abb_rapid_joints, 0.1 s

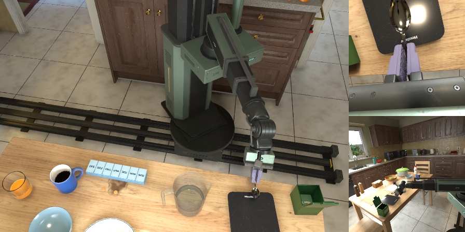R joints 19 85 85 -13 -56 23, 674 -253 107, 47 -36 -80, -61 -79 0, 6. Torso joints 544. Base. Camera 962 -735 1068, -55 30 -78, 48 87 -1
MoveAbsJ [19.2,84.6,84.6,-12.9,-55.6,22.5], vmax, fine, tool0;
g_MoveTo 6.1;
Set_torso [544.4];
Set_base [0.0,0.0,0.0];

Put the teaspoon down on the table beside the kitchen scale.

MoveAbsJ [23.7,89.1,89.1,-10.9,-60.4,21.9], vmax, fine, tool0;
g_MoveTo 0.0;
Set_base [-0.2,-0.2,0.0];
